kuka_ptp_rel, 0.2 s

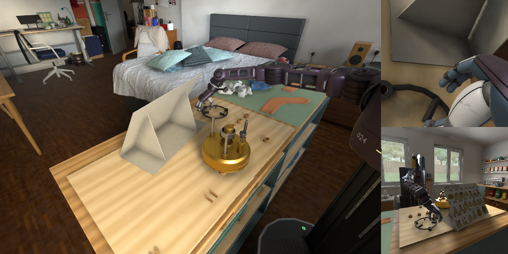R joints 74 62 -86 36 119 -55 -52, 526 -530 49, -8 -2 -100, 96 26 -9, 46, tips 13 12 104, 20 70 105, 5 71 105, -8 34 55, -18 33 49. Torso joints 683. Base. Camera 627 379 573, -1 -82 -58, -100 2 -1

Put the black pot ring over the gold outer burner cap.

PTP_REL {A1 -1.93, A2 -1.02, A3 0.93, A4 -1.73, A5 0.98, A6 0.70, A7 -1.60}
GRIP(51.8)
SET_thumb({thumb_x 0.0, thumb_y -7.8, thumb_z 0.1})
SET_index({index_x 0.0, index_y 1.6, index_z 0.5})
SET_ring({ring_x 0.0, ring_y 0.5, ring_z 1.0})
SET_little({little_x 1.0, little_y -0.2, little_z 0.6})
